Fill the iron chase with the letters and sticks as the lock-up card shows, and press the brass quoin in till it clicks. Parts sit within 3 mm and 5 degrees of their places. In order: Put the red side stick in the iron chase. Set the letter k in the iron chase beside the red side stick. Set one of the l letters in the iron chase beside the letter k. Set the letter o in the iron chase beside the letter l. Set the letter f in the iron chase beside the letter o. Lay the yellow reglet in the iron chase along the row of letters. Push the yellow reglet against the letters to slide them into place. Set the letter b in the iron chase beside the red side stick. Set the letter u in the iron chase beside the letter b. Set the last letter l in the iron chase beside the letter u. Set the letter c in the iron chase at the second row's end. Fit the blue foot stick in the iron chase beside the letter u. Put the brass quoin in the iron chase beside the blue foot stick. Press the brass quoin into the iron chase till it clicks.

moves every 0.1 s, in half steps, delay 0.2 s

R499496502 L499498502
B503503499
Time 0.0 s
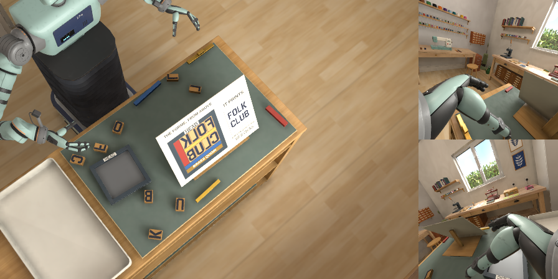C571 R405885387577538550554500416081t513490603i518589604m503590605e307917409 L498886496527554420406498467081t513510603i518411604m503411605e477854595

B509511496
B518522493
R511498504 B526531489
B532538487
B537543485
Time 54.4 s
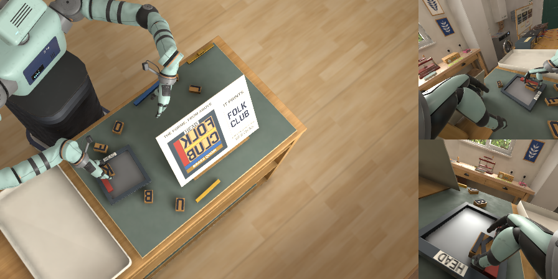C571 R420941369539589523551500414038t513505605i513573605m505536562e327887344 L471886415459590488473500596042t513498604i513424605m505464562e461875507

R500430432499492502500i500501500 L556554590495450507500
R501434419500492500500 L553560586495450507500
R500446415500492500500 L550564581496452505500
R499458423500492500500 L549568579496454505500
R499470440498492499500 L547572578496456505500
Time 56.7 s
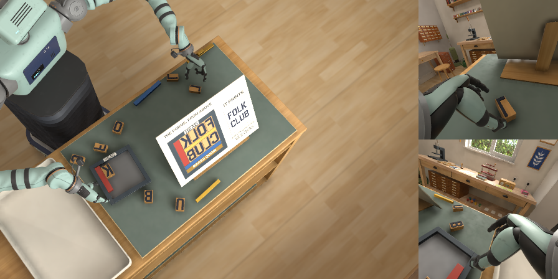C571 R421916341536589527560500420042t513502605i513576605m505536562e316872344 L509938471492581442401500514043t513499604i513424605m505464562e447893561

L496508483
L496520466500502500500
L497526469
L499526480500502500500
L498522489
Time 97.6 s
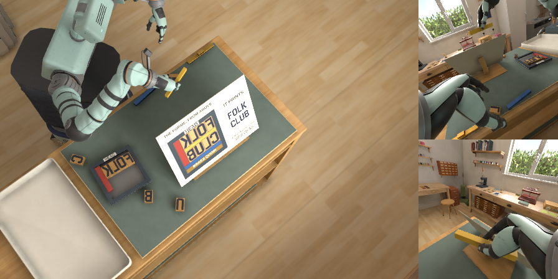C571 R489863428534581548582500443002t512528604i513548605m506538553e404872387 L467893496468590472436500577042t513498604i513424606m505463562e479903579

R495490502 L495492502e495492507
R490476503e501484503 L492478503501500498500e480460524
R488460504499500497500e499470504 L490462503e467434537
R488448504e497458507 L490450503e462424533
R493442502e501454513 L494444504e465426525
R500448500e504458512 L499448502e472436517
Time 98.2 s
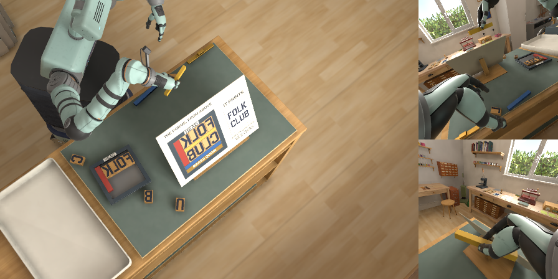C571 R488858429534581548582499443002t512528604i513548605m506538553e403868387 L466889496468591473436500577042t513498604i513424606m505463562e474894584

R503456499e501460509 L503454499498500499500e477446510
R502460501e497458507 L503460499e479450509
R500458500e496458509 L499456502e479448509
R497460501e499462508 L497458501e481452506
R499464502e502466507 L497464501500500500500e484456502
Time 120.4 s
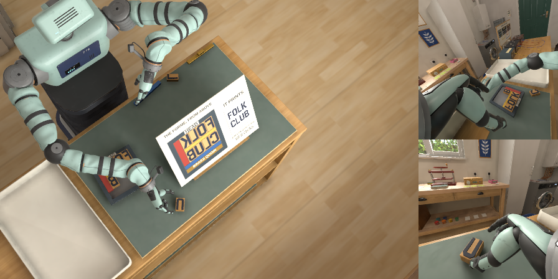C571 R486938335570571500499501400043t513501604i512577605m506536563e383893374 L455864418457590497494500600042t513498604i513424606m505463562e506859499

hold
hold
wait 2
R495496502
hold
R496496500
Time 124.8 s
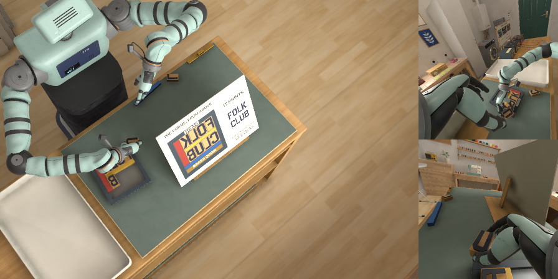C571 R444934398490582557599501517030t513510605i513568605m506537553e353894364 L455864418457590497494500600042t513498604i513424606m505463562e506859499

R478522575516452508500i500491499
R482518557512462509500t501512499i501489499
R490522532507478505500i501488499
R496528511
R497526501
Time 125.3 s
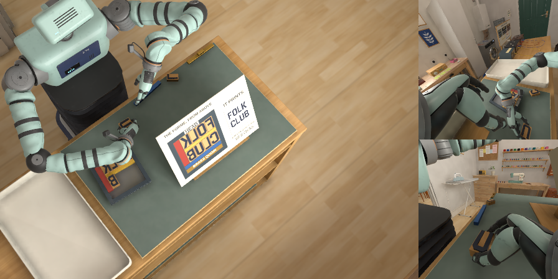C571 R437940419458571556580500561031t513510604i512568605m506537553e366902368 L455864418457590497494500600042t513498604i513424606m505463562e506859499

R497520501
R497514501
R497508501t500509499i501491499
Rt500503500i500497500
Rt500499500i500501500
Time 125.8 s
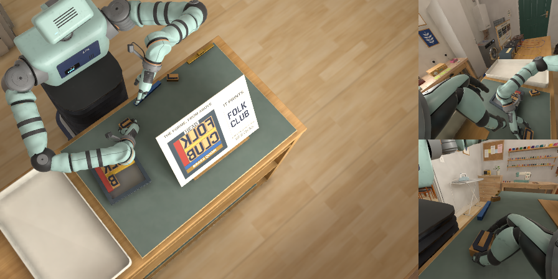C571 R436947420455570555578500563031t513510604i512568605m506537553e367907370 L455864418457590497494500600042t513498604i513424606m505463562e506859499

Rt500499500
Rt500498500i500502500
Rt500498500i500502500
Rt500495500i500505500m500500501
Rt500496500i500504500m500499505
Rt500498500m500500505
Rm500500505
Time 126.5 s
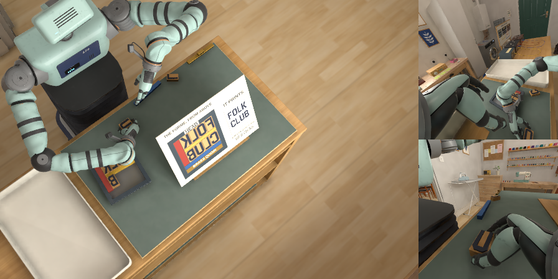C571 R436947420456571555578500563037t513505604i512573605m506537553e367907370 L455864418457590497494500600042t513498604i513424606m505463562e506859499

Rm499500505
hold
Rm500500503
hold
Rm500500501
R497492501 Lt500501500
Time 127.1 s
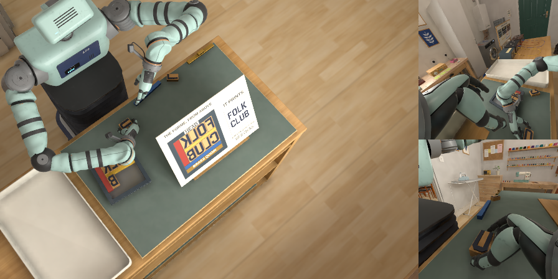C571 R436947420456571555578500563039t513504604i512574605m505537562e367907370 L455864418457590497494500600042t513498604i513424606m505463562e506859499

R497472501
R497450501498500499500t500498500i500502500
R491432501495504496500
R480420501488508491500
R460412498476514484500
R444402496466520476500 L495502502500502500500
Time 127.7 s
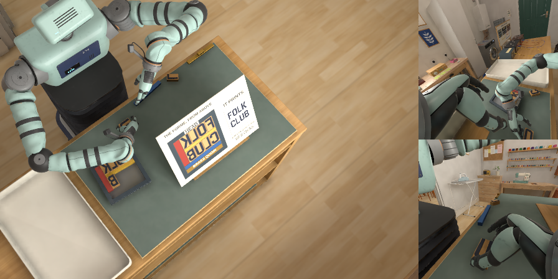C571 R436938420457572554579500562041t513503604i512576605m505537562e365902368 L455864418457590497494500600043t513499604i513424606m505463562e506859499

R433402496462524475500 L489522513499510502500
R429406496463528479500 L484548526500520504500
R425414495467530485500 L480578531502530505500
R417426492476534491500 L475600531502540507500
R408456489496538499500 L474610524501544509500
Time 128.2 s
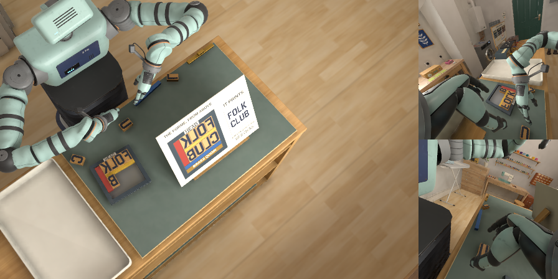C571 R422913418483592534590500544041t513503604i512576605m505537562e342878362 L453870421456590501502500600043t513499604i513424606m505463562e507864501

R405486485516540504500 L473608515503544510500
R427506485521530506500e392510542 L478584507504534506500
R453514489522518504500e439558520 L485560499503524503500
R469518492522512504500e458578510 L489550496501520503500e498524489
R471520493520512503500e459568517 L491548496501518503500e493544478
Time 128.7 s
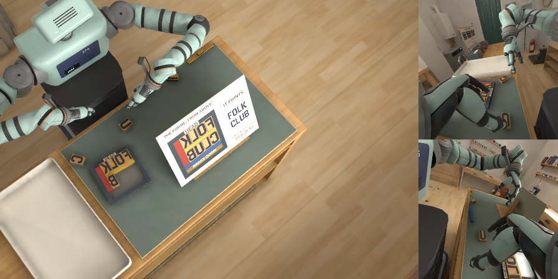C571 R399904415496593536599499512041t513502604i512576605m505537562e308866373 L446898427453586519538500593043t513499604i513424606m505463562e510885500

R466524493523514502500e449542528 L489556494503520503500
R460532493530516501500e437514547 L487574484503528503500
R456538492534518500500 L483590477505534504500
R460536493530514501500 L482594469504534506500
R470528495523510500500 L483590466502532505500
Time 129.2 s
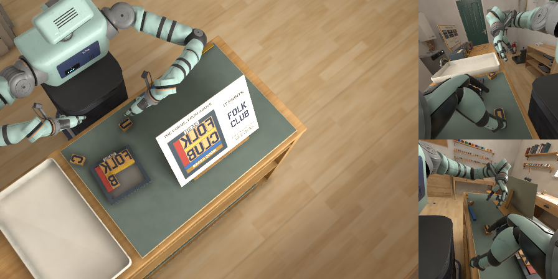C571 R391911413502582557600499498041t513502604i512576605m505537562e293879381 L444915424456584531557500582043t513499604i513424606m505463562e507899493

R484514498515506501500 L489572468502526501500
R493502502 L492552476502518501500
L495526490500508500500
hold
hold
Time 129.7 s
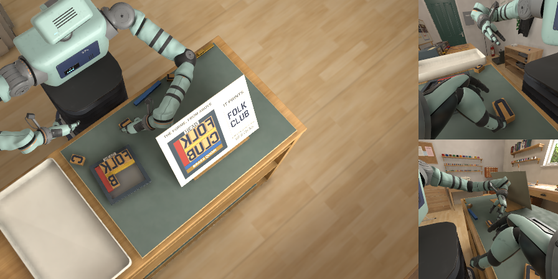C571 R384917411507570571599500490041t513502604i512576605m505537562e285884388 L440937416462581546577500563043t513499604i513424606m505463562e497912478

L501496503
hold
R499498502
hold
hold
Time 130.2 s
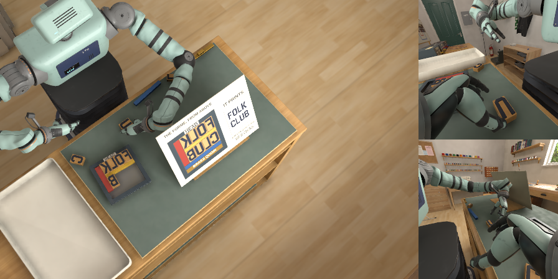C571 R384917412507571570599500490041t513502604i512576605m505537562e285883388 L440938415463581546578500563043t513499604i513424606m505463562e496912478

hold
hold
hold
R500498504 L502498501
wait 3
L490506515
L482518525500498500500
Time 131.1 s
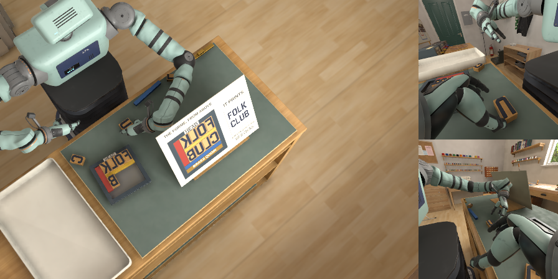C571 R384917412507571570599500490041t513502604i512576605m505537562e285883388 L440938415463581546578500563043t513499604i513424606m505463562e496912478

L484524524
L488526519500498500500
L491522512
R499496502 L496518505t500497500i500502500
L499512502t500495500i500507500
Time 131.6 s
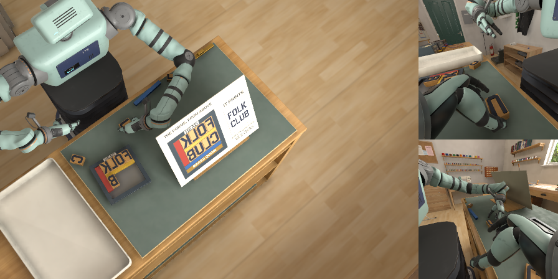C571 R384917412507571570599500490041t513502604i512576605m505537562e285883388 L437944419463581545577500564043t513499604i513424606m505463562e496916481

L501504503t500495500i500504500
Lt500495500i500504500
Lt500496500i500504500
Lt500496500
L499498502t500496500
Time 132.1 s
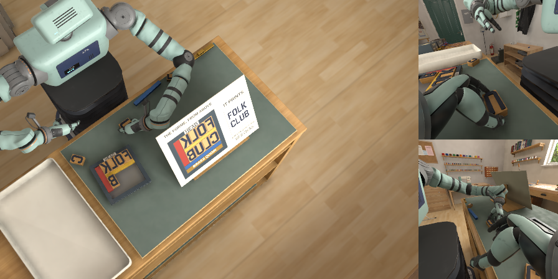C571 R384917412507571570599500490041t513502604i512576605m505537562e285883388 L436947420462581545577500564035t513493604i513429606m505463562e496918482

Lt501482498i501518497m500500499
Lt503463490i504536489m500500497
L500484504t505454483i506545481
L500462504t503460487i503538486m500500497
L500448494500494500500t504466490i499534489m500500497
L501446481500486500500t504473494i500527493
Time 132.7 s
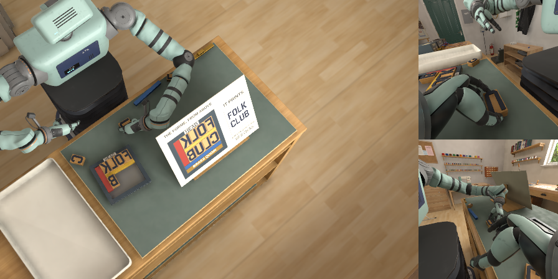C571 R384917412507571570599500490041t513502604i512576605m505537562e285883388 L436946420462581545577500564028t512489604i517433606m505463560e496917482

L502454462500472500500t504481497i500519497m500500497
L503466441499456502500t503486498i503513498
L506476429499446502500t501490499i503510499m500500497
L504480427498444499500t500492499i502508499
L502484428498444499500t499494500i501507500m500499498
